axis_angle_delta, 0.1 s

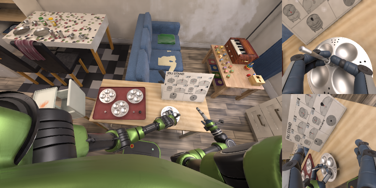R 413 -423 175, 80 20 -57, -36 -60 -71, 126, tips 0 -75 146, 12 74 147, -12 74 147. L 446 -223 60, 77 -15 -62, -49 -76 -43, 3, tips 0 12 130, 12 -5 129, -12 -13 130. Base. Camera 97 7 971, 48 7 -87, 14 -99 0

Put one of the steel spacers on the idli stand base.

right position: 0.0 0.0 0.0
left position: 0.0 0.0 -0.7; rotation: 0.00 0.41 -0.91 0.2; gripper: 0.1; thumb: 0.0 0.0 0.0; index: 0.0 0.0 0.0; middle: 0.0 0.1 0.0
base: 0.0 0.0 0.0
